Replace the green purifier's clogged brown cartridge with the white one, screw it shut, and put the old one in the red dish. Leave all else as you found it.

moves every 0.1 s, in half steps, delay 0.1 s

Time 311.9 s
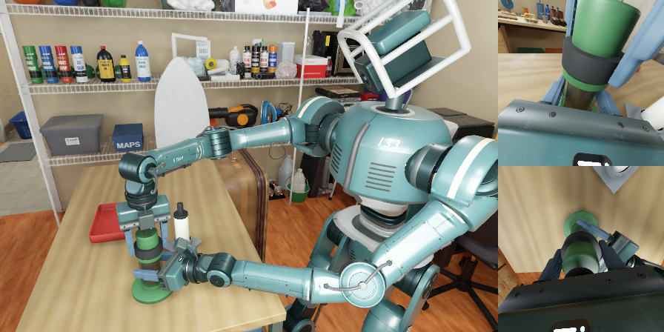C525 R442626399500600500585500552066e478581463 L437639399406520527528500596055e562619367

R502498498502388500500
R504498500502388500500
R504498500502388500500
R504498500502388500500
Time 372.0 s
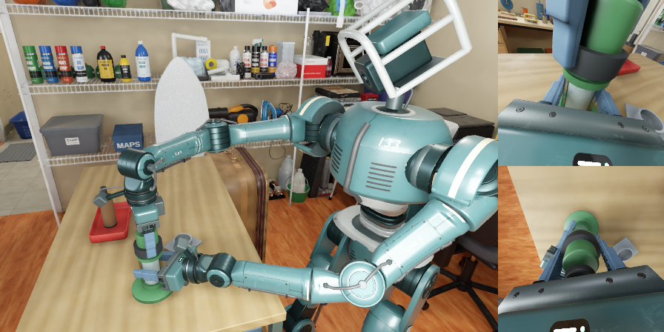C525 R442624399501600499464501593066e478576464 L437639399406520528528500596055e561618366

R494500502502610502500
R496500502500610502500
R496502502500612502500
R496500502500610500500
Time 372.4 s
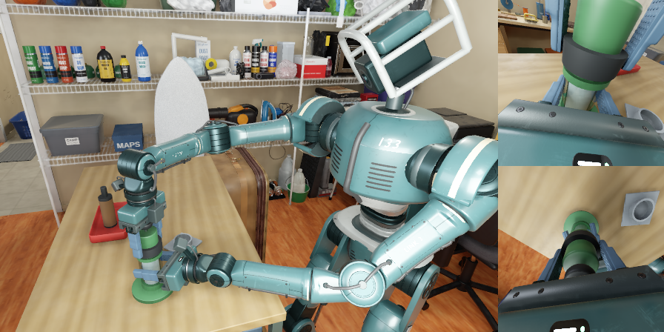C525 R442624399500600500546500589066e478577463 L437639399406520528528500596055e561618366

R494500502500610500500
R496500502500610500500
R496500502500610502500
R496500502500602502500
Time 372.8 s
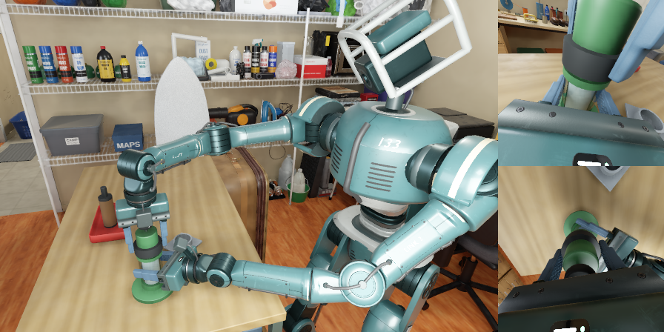C525 R442624399501600500597499526066e478578463 L437639399406520528528500596055e561618366

R496500502498564500500
hold
hold
hold
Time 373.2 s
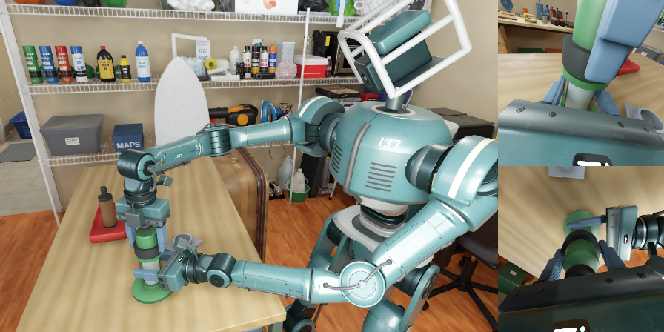C525 R442624399501600500597499478066e478579463 L437639399406520528528500596055e561618366

R496500502500496502512
R496500502500486502500
R498500500500450500500
R500502498502412500500
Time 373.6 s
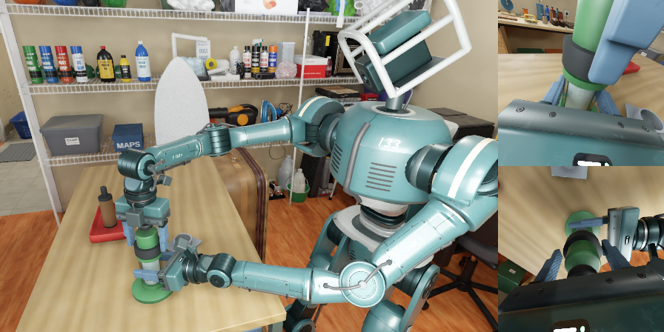C525 R441624399500600500598500482078e478579463 L438639399406519528528500596055e561618366

R500502500502394500500
R500502500500392500500
R498500500500392500500
R498500500502394500500
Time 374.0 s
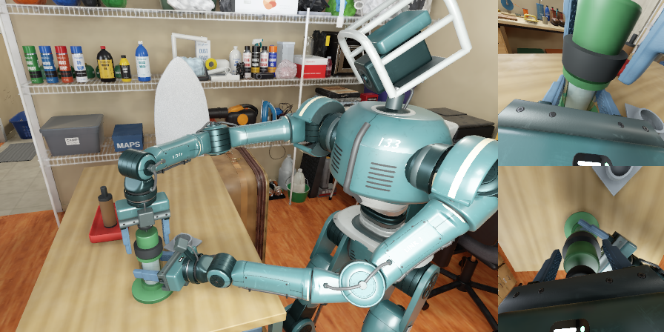C525 R442624399500600500585500553078e478578464 L438639399406519527528500596055e561618366

R498502498502394500500
R498502498502392500500
R498502500502390500500
R500502500500392500500
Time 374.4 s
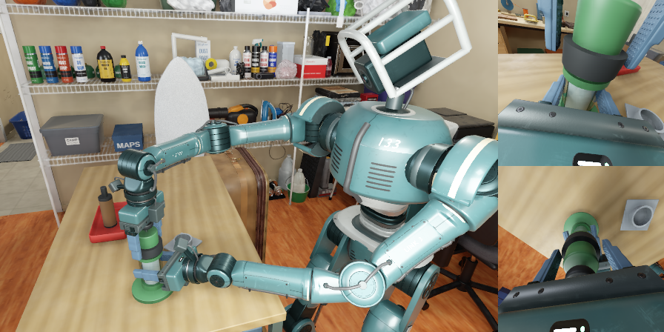C525 R441624399500600500519500598078e478577463 L438639399406519527528500596055e561618366

R500500500500392500500
R498500500502392500500
R498502500502392500500
R498502500500394498500
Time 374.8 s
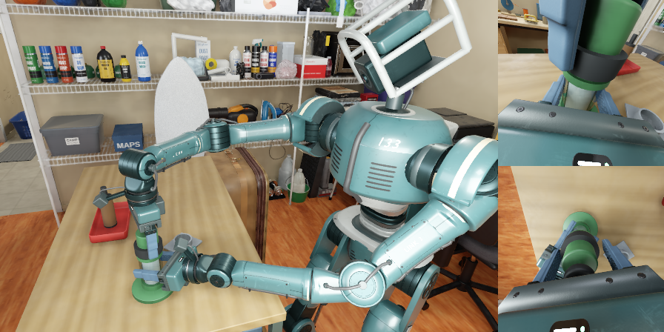C525 R442624399499600500440500580078e478576464 L438639399406519527528500596055e561618366

R498502500500392498500
R498502500502394500500
R498502500502392500500
R500500498500392500500
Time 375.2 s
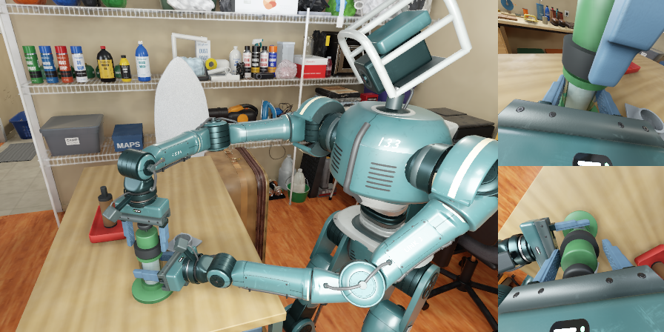C525 R441624399500600500401500511078e477575464 L438639399406519528528500596055e561618366

R500500498500394500500
R498502500500392500500
R498502500502392500500
R498500500502392500500
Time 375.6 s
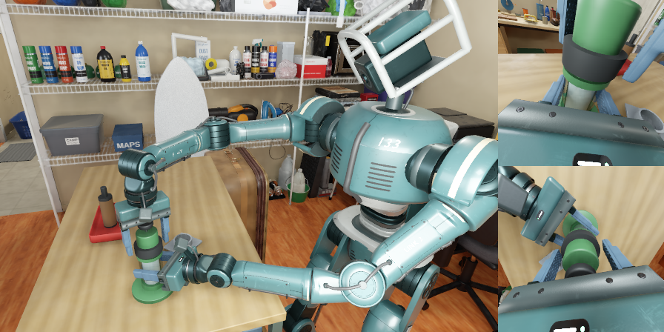C525 R442624399500600500425500434078e477574464 L438639399406519528528500596055e561618366

R498500498502392500500
R498502500500392500500
R500502500500392498500
R500502500502392500500
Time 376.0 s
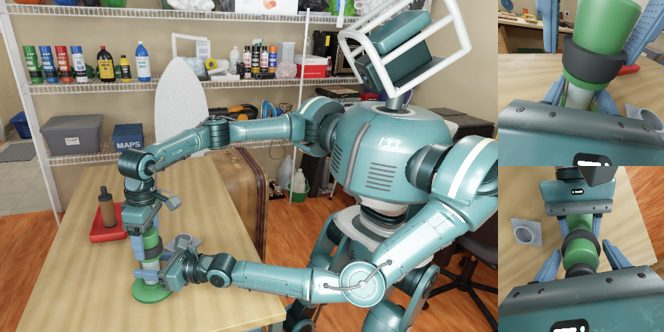C525 R442624399500600500498500400078e477574464 L438639399406519527528500596055e561618366

R500502498502392500500
R498502500502400500460
R498502500500438500460
R498502500500474500460
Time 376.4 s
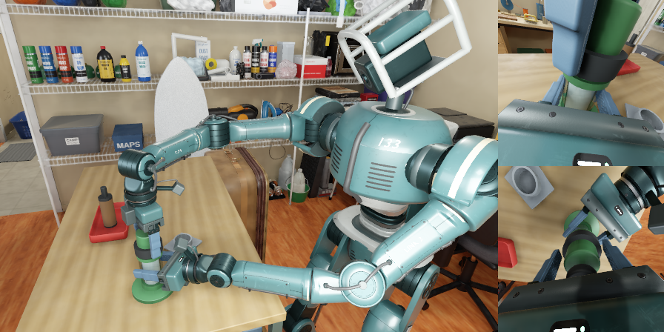C525 R442624399500600500570500429078e477573464 L438639399406519528528500596055e561618366

R498500500500494500460
R496500502502500500490
R496500502502502500490
R496500502500502500490
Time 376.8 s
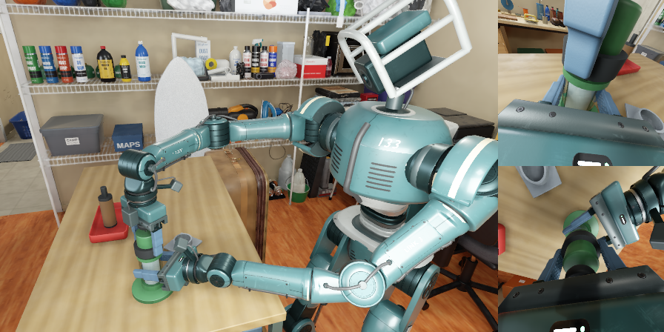C525 R442624399500600500578500438066e477573464 L438639399406519527528500596055e561618366

hold
hold
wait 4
R496502502500546500500
R496502502500594500500
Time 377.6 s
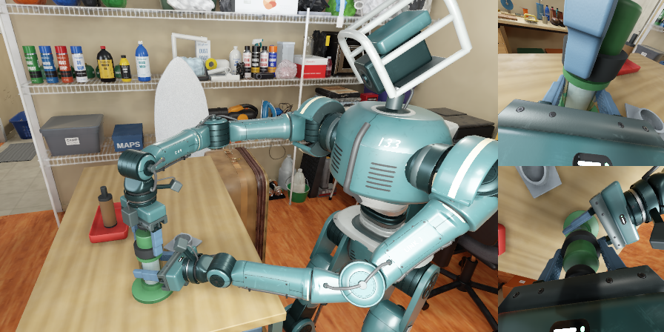C525 R442624399500600500575499434066e477573464 L437639399406520528528500596055e561618366

R496502502500608500500
R496502502500610500500
R496502502500612500500
R496502502498612502500
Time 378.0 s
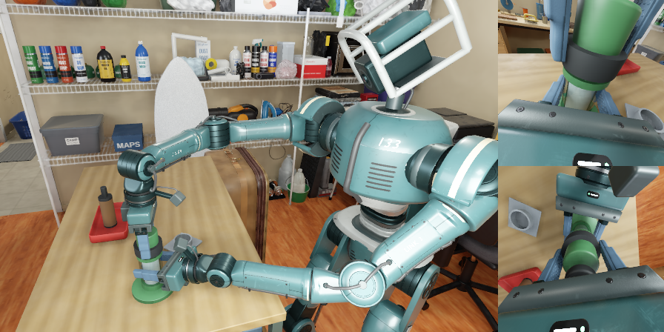C525 R442624399501600500504500400066e477573464 L437639399406520528528500596055e561618366

R496502502498612502500
R496502502498610500500
R496502502498612502500
R496502502498612502500
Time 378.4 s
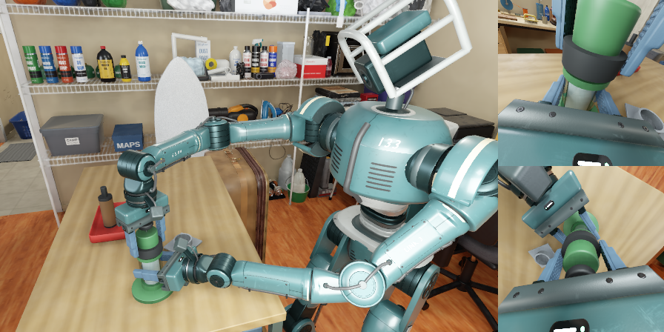C525 R442624399501600500429501430066e477574463 L437639399406519528528500596055e561618366

R496502502498610502500
R496500502498612502500
R496500502498612502500
R496500502498612502500
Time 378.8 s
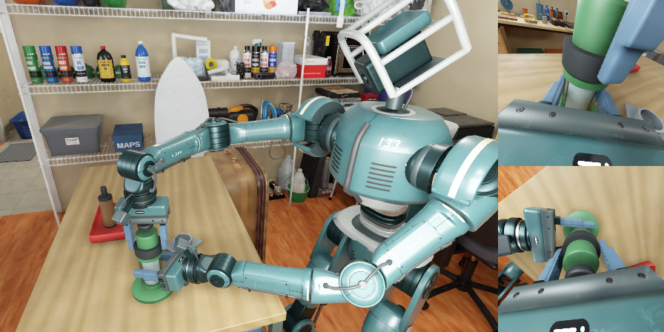C525 R442624399501600500400501505066e478575463 L437639399406519528528500596055e561618366

R496500502500612502500
R496500502500612502500
R494500502500612502500
R494500502500610502500
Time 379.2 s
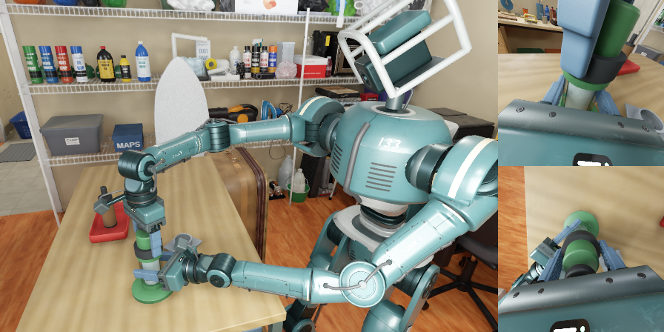C525 R442624399501600500437501577066e478576464 L437639399406519528528500596055e561618366

R494500502500612502500
R496500502500612502500
R496500502500612502500
R496500502500612500500
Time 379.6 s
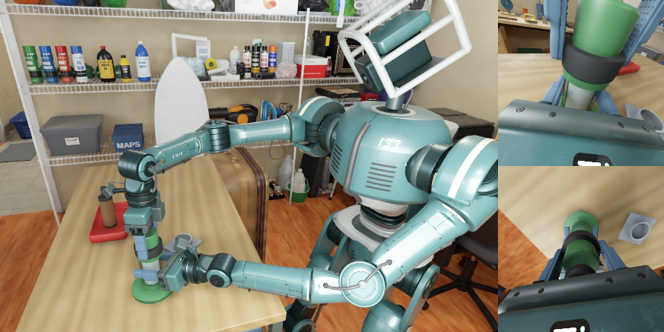C525 R442625399500600500515500599066e478577464 L437639399406519528528500596055e561618366

R494500502500610500500
R496500502500612500500
R496500502500614502500
R496500502500612502500
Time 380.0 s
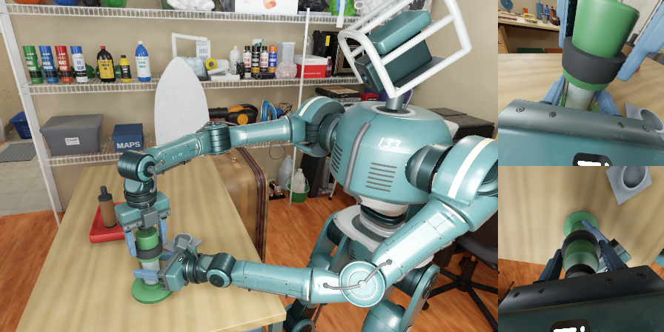C525 R442625399501600500583499555066e478578463 L437639399406520528528500596055e561618366

R496500502498610500500
R496500502498604500500
R496500502500566502500
R496500502500526502500
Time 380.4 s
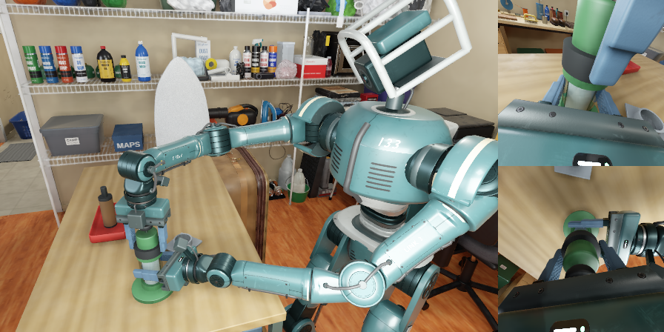C525 R442625399501600500599499483066e478579463 L437639399406520528528500596055e561618366

hold
hold
R498502500500500500500
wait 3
R498500502500498500512
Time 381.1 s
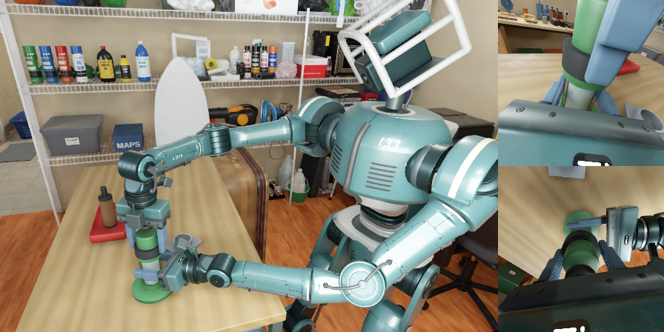C525 R442625399501600500598499479066e478579463 L437639399406519528528500596055e561618366

R496500502500488500500
R496500500500454500500
R498502500500418500500
R500502500500402500500
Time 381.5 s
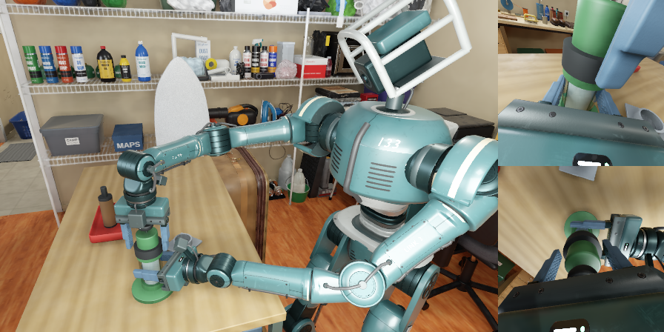C525 R441625399500600500600500503078e478579463 L437639399406519528528500596055e561618366

R500500500502400502500
R498500498502400502500
R498500498500398500500
R500502500500400498500
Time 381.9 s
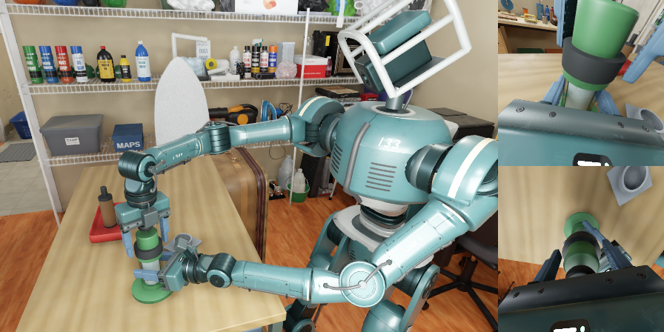C525 R442625399500600500569500572078e478578463 L437639399406519528528500596055e561618366

R498502500502402500500
R498502500502400500500
R500500500500400500500
R498500500500400500500
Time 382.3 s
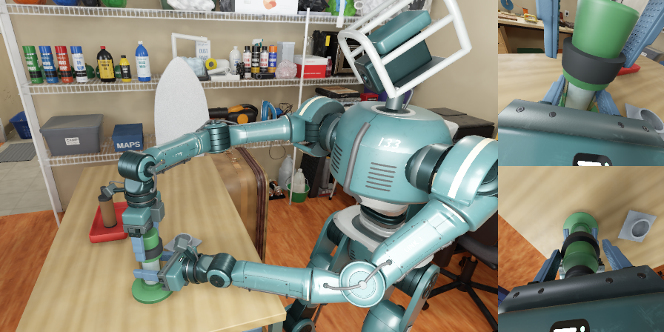C525 R442625399500600500500500600078e478577463 L437639399406519528528500596055e561618366

R498502500502400500500
R498502498502400500500
R498500498500400500500
R500500500500400500500
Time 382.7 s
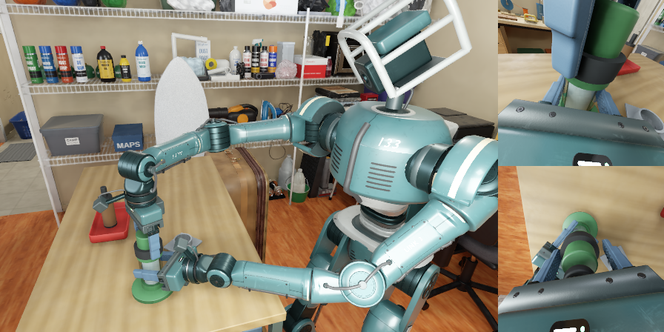C525 R441625399500600500431500572078e478576464 L437639399406519528528500596055e561618366

R500502500500400500500
R498502500502400500500
R498502500502406500460
R498502500500442500460
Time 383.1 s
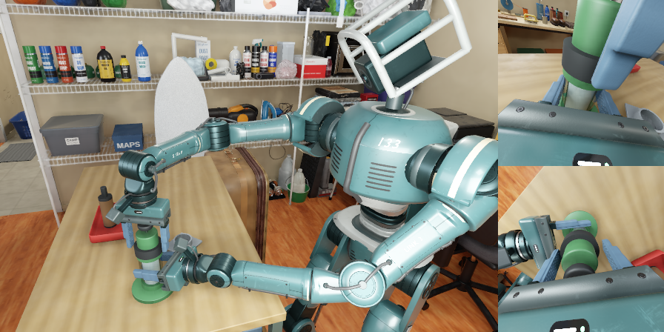C525 R442625399499600500400499505078e477575464 L438639399406519528528500596055e561618366

R498502500500478500460
R496500500500496500460
R496500500500500500490
R496500500500500500490
R496502500500500500490
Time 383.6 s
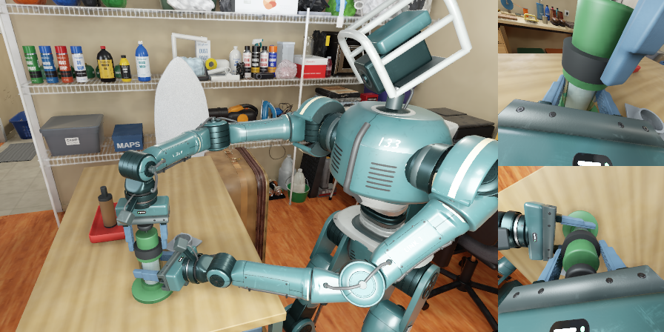C525 R442625399500600500401500486065e477575464 L437639399406520527528500596055e561618366

hold
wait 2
R496502500500546500500
R496502500500590500500
R496502500500602500500
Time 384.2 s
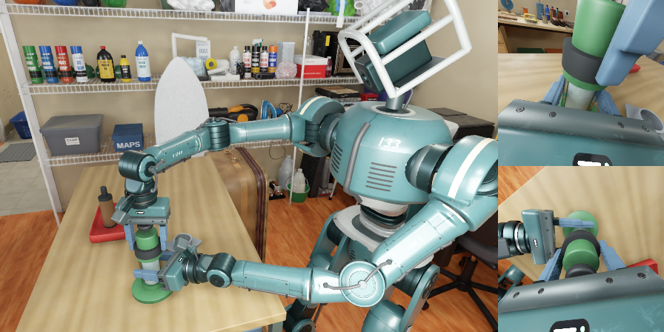C525 R442625399500600500400500509065e477575464 L437639399406520528528500596055e561618366

R496502500498602500500
R496502500498606500500
R496502500498604500500
R496502500498604500500
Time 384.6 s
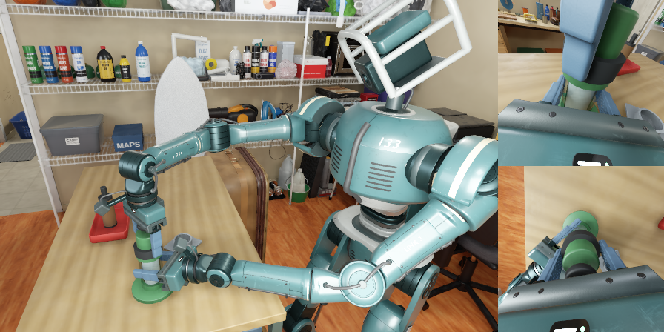C525 R442625399500600500435500576065e478576464 L437639399406520528528500596055e561618366

R496502502498604500500
R494502502498606500500
R494502502498606500500
R494502502498606502500
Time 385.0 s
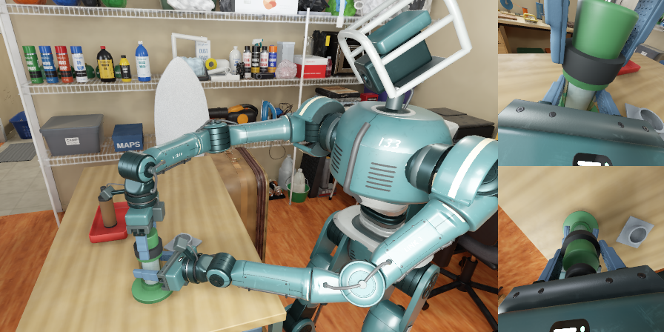C525 R442625399501600501507499600065e478576463 L437639399406520528528500596055e561618366

R494502502498604502500
R494502502498594502500
R494502502498580502500
R494502502498562502500
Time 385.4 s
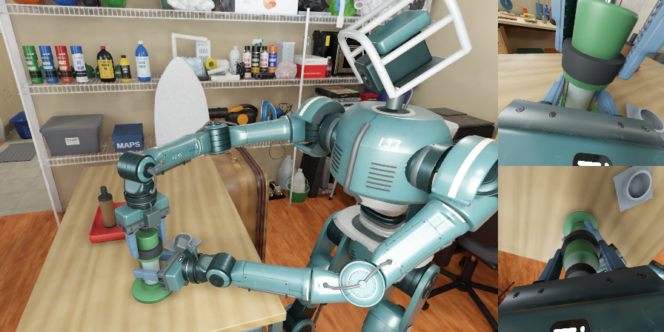C525 R442625399501600501570499571065e478577463 L437639399406520528529500596055e561618366

R494500502498546502500
R496500504498526502500
hold
hold
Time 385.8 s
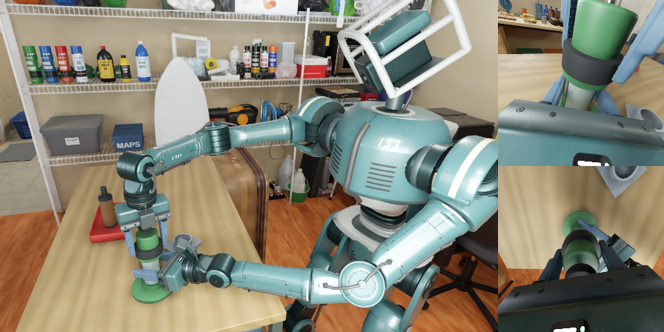C525 R442625399501600500586499551065e478578463 L437639399406520528529501596055e561618366

R494500504500520504500
R494500504500530504500
R496500502500524502500
hold
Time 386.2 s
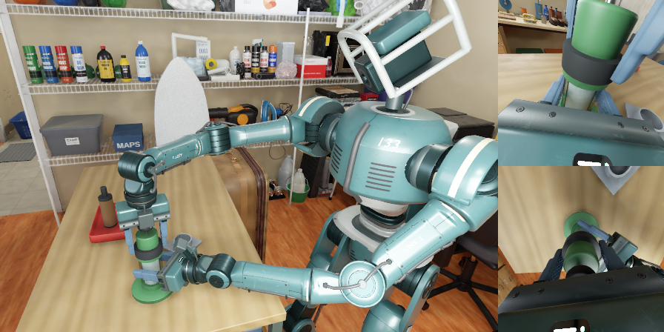C525 R442625399500600500591499542065e478578463 L437639399406520529529500596055e561617365

hold
R498500500500508500520 L500506498500496498523
R498498500 L500502500500494498500
L502502500
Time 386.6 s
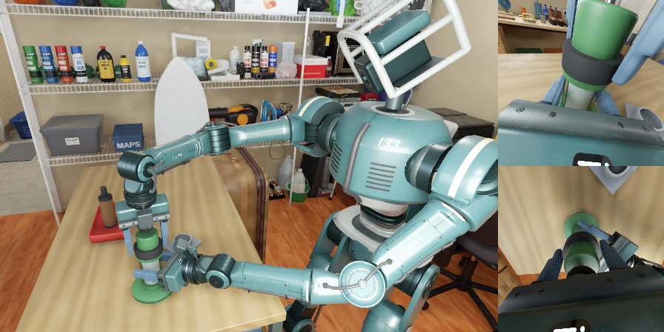C525 R441625399500600501592499540073e478578463 L438639399406520529529500596055e561617365

hold
R500498500
R502496500 L502500498
R500486500 L510498498
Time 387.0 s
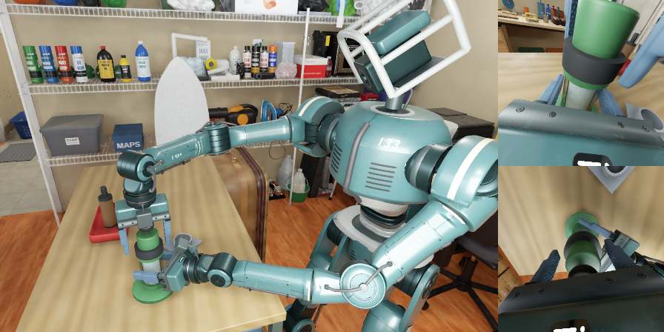C525 R441624399500600501592499538085e478578463 L438640399406520527527500596067e562620367

R500470500 L520496495
R500444500 L538494487
R500420500 L555490482
R508406504 L569486478
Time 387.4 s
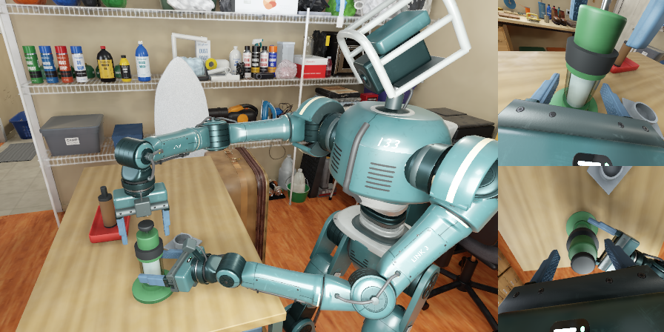C525 R441615399500600500592499538085e478574463 L444639397406521526527500596078e568625366

R520404513 L577480477
R539426531500500502500e494452546 L569474480
R553454542e494450568 L555472486e545516474
R547474538e498460558 L538478491e531506479
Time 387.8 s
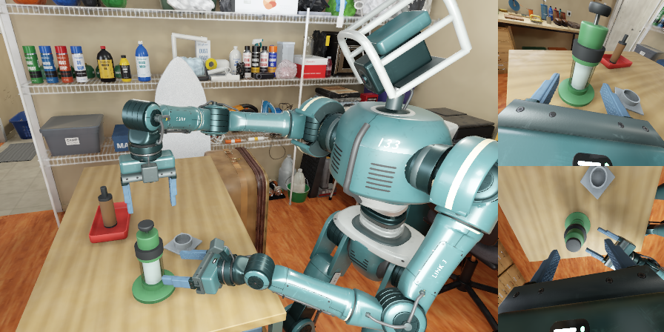C525 R448597404499600500592501538085e477564467 L460634392406520526527500596078e583634362

R531488523e501472534 L522488495e516504491
R514496510 L508494496
hold
L500500500
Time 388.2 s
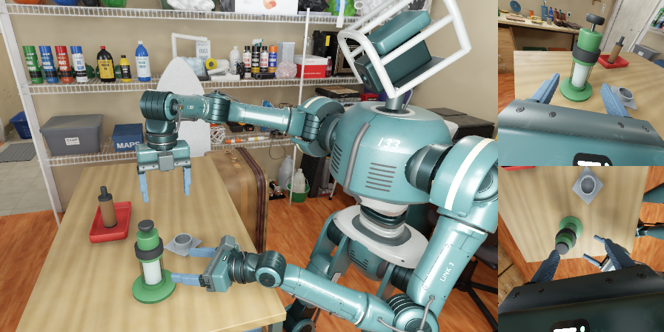C525 R454594408500600500592500538085e477558476 L464631391406520526527500596078e587636359

hold
hold
hold
hold
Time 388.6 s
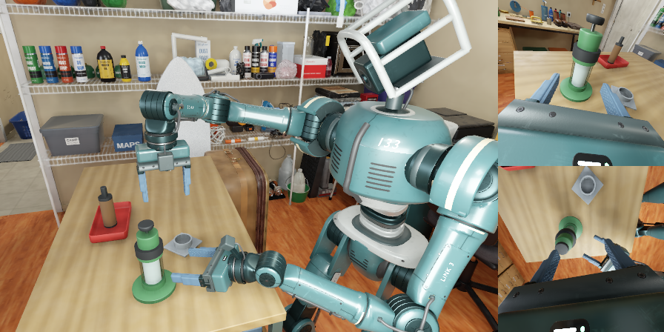C525 R454594408500600500592500538085e477558476 L464631391406520526527500596078e587636358

hold
hold
hold
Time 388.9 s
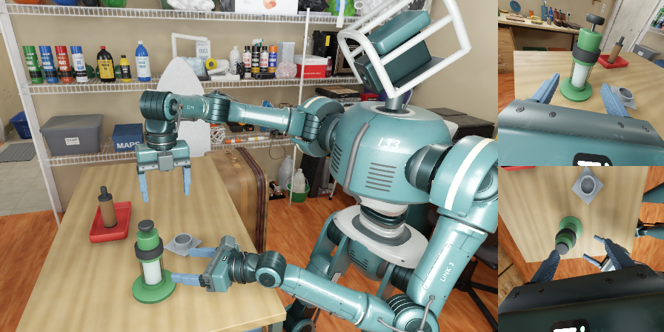C525 R454594408500600500592500538085e477558476 L464631391406520526527500596078e587636358

hold
hold
hold
hold
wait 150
done
